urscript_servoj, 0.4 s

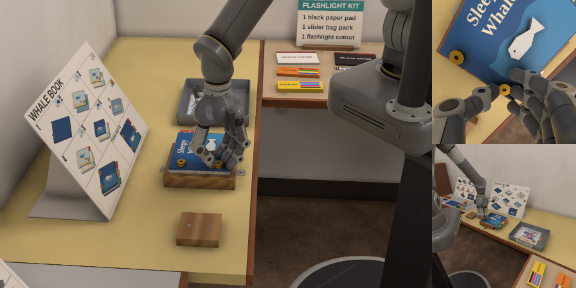R joints -95 39 -41 124 37 39 106, 280 378 77, 0 0 -100, -11 -99 0, 16, tips 0 -19 175, 30 17 178, 0 20 178, -30 17 178. Torso joints 757. Base. Camera -636 1039 804, 69 -50 -52, -59 -81 -1
servoj([-1.6608, 0.6810, -0.7102, 2.1601, 0.6526, 0.6878, 1.8452])
rq_move(229)
set_thumb([0.000, -0.019, 0.175])
set_index([0.030, 0.017, 0.178])
set_middle([0.000, 0.020, 0.178])
set_ring([-0.030, 0.017, 0.178])
set_torso([0.757])
set_base([0.000, 0.000, 0.0000])

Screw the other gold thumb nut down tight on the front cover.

servoj([-1.6602, 0.6827, -0.7093, 2.1595, 0.6532, 0.6878, 1.8445])
rq_move(210)
set_thumb([0.000, -0.024, 0.175])
set_index([0.030, 0.022, 0.178])
set_middle([0.000, 0.025, 0.179])
set_ring([-0.030, 0.022, 0.178])
set_base([0.000, 0.000, 0.0001])
